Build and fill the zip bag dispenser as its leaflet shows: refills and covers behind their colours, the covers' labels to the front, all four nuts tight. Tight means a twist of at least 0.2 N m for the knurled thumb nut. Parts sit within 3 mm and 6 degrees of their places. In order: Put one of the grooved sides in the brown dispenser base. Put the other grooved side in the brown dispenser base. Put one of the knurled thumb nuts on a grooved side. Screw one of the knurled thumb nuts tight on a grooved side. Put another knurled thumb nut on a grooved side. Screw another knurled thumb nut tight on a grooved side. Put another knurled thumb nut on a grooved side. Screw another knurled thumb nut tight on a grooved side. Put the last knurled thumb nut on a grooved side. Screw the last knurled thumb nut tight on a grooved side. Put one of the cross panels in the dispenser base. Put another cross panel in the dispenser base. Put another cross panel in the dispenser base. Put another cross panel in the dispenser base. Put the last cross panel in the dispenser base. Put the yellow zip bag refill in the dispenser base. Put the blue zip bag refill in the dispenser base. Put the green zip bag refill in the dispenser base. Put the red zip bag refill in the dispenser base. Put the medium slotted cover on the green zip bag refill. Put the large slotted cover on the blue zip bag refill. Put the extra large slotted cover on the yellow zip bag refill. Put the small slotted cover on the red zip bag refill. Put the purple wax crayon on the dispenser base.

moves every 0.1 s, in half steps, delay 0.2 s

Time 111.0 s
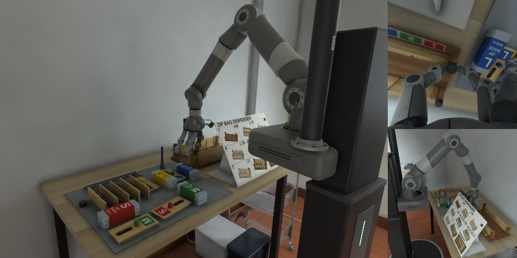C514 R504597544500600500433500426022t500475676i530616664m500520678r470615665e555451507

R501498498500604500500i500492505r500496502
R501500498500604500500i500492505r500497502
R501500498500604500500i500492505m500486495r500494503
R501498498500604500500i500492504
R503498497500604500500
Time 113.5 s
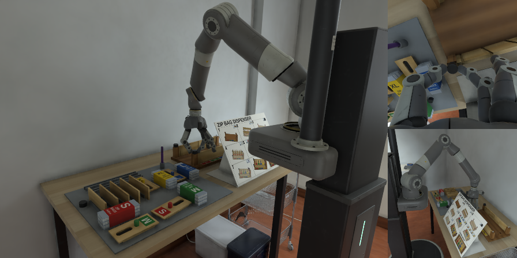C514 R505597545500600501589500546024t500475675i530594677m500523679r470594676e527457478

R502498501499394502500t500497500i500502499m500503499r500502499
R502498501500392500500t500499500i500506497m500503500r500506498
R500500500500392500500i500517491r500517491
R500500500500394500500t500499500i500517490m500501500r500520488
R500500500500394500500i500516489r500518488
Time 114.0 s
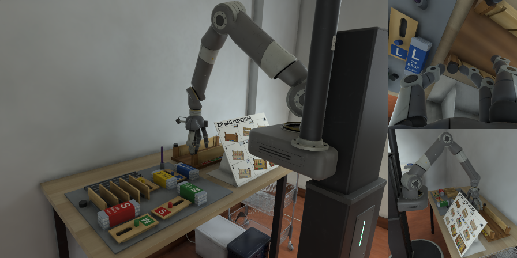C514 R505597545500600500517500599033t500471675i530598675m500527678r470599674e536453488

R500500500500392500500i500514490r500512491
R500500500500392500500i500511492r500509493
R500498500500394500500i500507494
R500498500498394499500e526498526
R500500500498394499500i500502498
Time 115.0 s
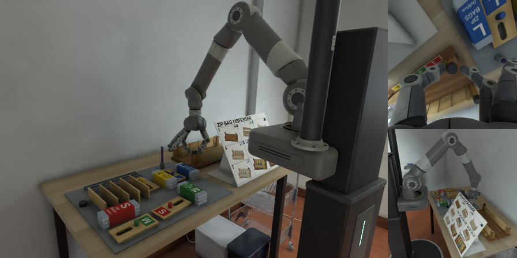C514 R505596544500600500405500467034t500470675i530621661m500528678r470624657e553451504

R500500500500392500500
R500498500500392500500
R500500500500398500500
R502500501500418500500e519506518
R502500501500442500500
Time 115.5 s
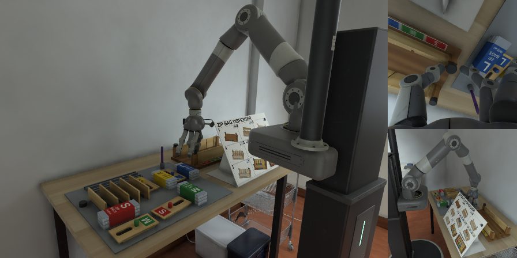C514 R504596544500600501480500402034t500470675i530624657m500528678r470625657e561452512

R500500500500470500500
hold
hold
Rt500503500m500496500
R500500500500502500500t500504500m500495500
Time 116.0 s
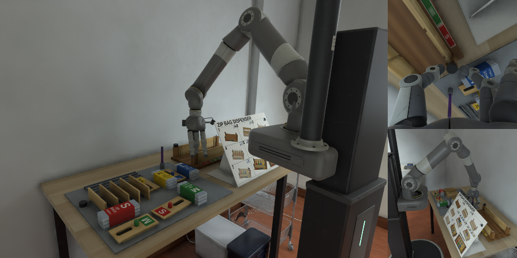C514 R505596545500600500517500401034t500470675i530624658m500528678r470625657e562453514

R500500500500504500500m500495500
R500500497500508500500t500504500m500495500
R500498497500530500500t500504500m500495500
R500498500500556500500t500499500m500495500
R500500500498580499500t500501500m500498499
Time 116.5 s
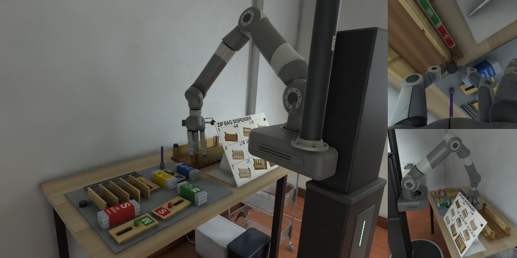C514 R504596544500600501505501400024t500474676i530624658m500521678r470625657e561453513

R500500500500596500500t500505498i500499501m500493497r500497503
R500500500500604500500t500509497i500494505m500489495r500493506
R502500501500604500500t500509497i500490508m500487495r500493506
R502500501500604500500r500492506
R502500501500604500500i500492506r500492506e468496469
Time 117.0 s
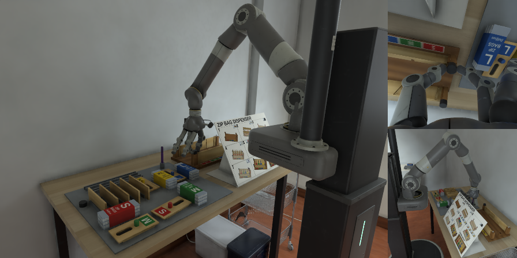C514 R504597544500600500425500434022t500475675i530618662m500520678r470619662e555451507

R500500500500604500500i500492505r500492506
R500498500500604500500i500492505r500492505
R503498500500604500500i500492505r500492505
R503500500500604500500i500492505r500492505
R503500500500604500500i500492504r500492505
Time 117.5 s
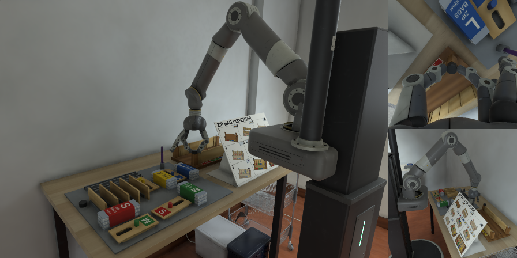C514 R504597545500600500404500528022t500475675i530606671m500520678r470607670e547451499

R501500498500604500500
R501500498500604500500
R503500497498604499500i500496502
R503500497498604499500
R501500496500604500500
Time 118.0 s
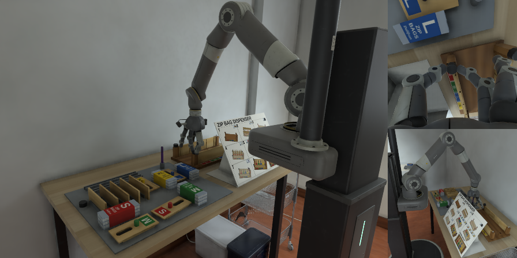C514 R504597545500600500472500596022t500475675i530598675m500521678r470599675e539452491

R501500496500604500500
R501500496500604500500
R501500496498604499500e461518459
R501500496498600499500
R500500497500580500500
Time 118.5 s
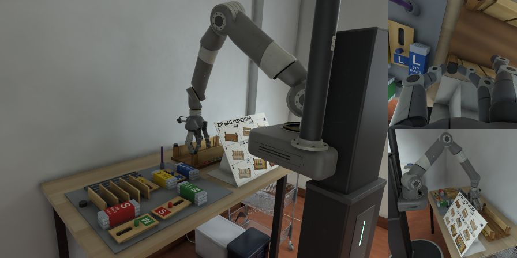C514 R505597545500600500566500575022t500476675i530595677m500521678r470599675e530455482

R500500497500558500500
R500500497500530500500
R500500497500508500500
hold
hold
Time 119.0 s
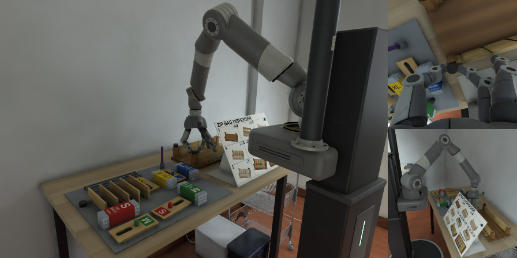C514 R505597545500600500593500537022t500476675i530595677m500521678r470599675e526458477

Rt500504499m500493498
R500500497500494500500t500499500m500499500
R500500497500480500500t500498500m500501500
R500500497498462499500t500497500m500502500
R501500498498432499500t500496500m500503500
R502500501500406500500t500498500
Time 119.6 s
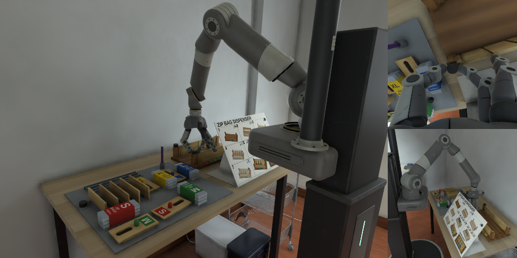C514 R505597545500600500589500546025t500474675i530595677m500523678r470599675e527457478

R502500501500394500500m500502499
R500500500500392500500i500511494m500502499r500510494
R500498500500392500500t500499500i500517491m500502500r500515491
R500498500500394500500i500517490r500519487
R500500500499394502500i500516489r500512491
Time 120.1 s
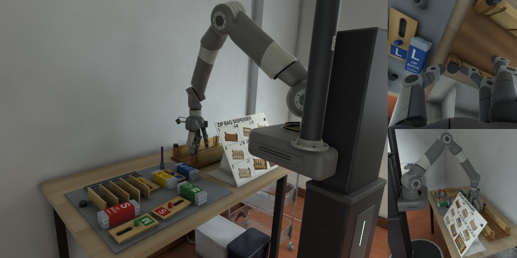C514 R505597545500600500517500599031t500472675i530601674m500526678r470604672e536453488

R500500500500392500500i500512491r500509493
R500500500500392500500i500510492r500507494
R501500498498394499500
R502500501498394499500i500503497
R500500500500394500500
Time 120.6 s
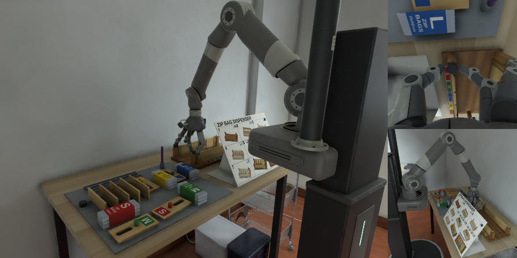C514 R504597544500600500424500564033t500471675i530623659m500527678r470623659e545451497

R500500500500394500500
R500498500500394500500i500503497e524500524
R500500500500394500500i500504496
R500500497500392500500
R501500498500392500500
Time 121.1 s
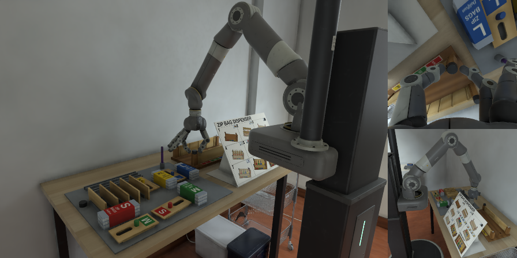C514 R504596545500600500405500468033t500471675i530621660m500527678r470624657e552451504

R500500500500394500500i500505496
R502500501500394500500
R500500500500398500500i500502498
R500500500500418500500
R500500500500442500500
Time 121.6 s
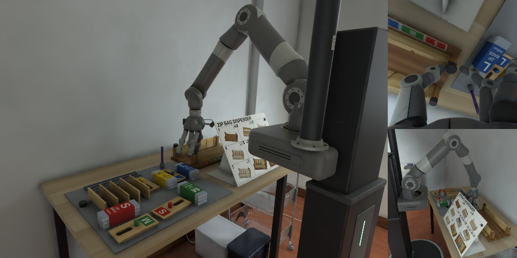C514 R505596544500600500480500402033t500471675i530625657m500527678r470624657e561452512

R500500500500470500500
hold
hold
Rt500503500m500496500
Rt500504500m500495500
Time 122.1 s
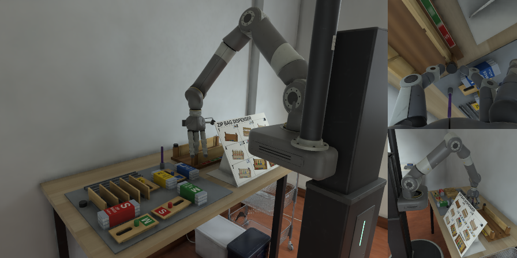C514 R505597544500600500516500401033t500471675i530625657m500527678r470624657e563453514

R500500500500502500500m500495500
R500500500500508500500t500504500m500495500
R498500499500530500500t500499500m500495500
R498500499500556500500m500499500
R500500500498580499500t500503499i500499501m500496498r500499501
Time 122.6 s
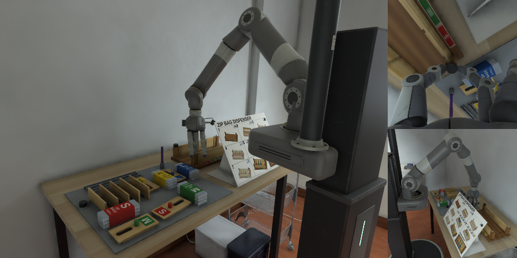C514 R504597544500600500506500400024t500474676i530625657m500521678r470624657e562453513

R500500500499598502500t500508498i500494505m500491497r500495504e473492473
R500500500500604500500t500510497i500493506m500487495r500493506
R502498501500604500500i500492506r500492506
R502498501500604500500i500492506r500492506
R501498498500604500500i500492506r500492506
